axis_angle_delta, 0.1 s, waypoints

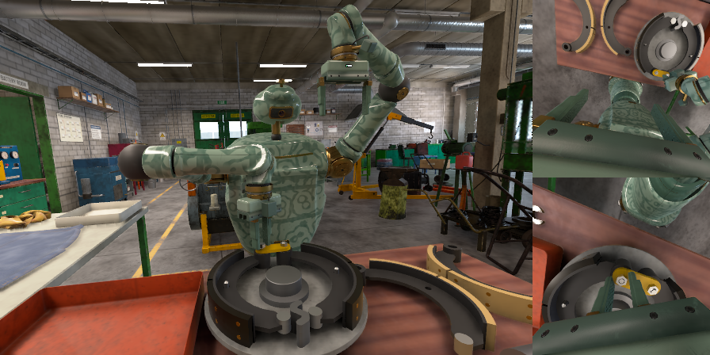R 418 -103 108, 0 0 -100, -57 82 0, 26. L 389 138 437, 0 0 -100, 0 -100 0, 110. Base. Camera 1017 -167 358, -98 14 -14, 14 99 -4

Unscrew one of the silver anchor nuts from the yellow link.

right position: -0.1 0.0 -0.1; rotation: 0.00 -0.01 -1.00 52.6
left position: 0.0 0.0 0.0; rotation: -0.21 -0.08 0.97 0.1
base: 0.0 0.0 0.0
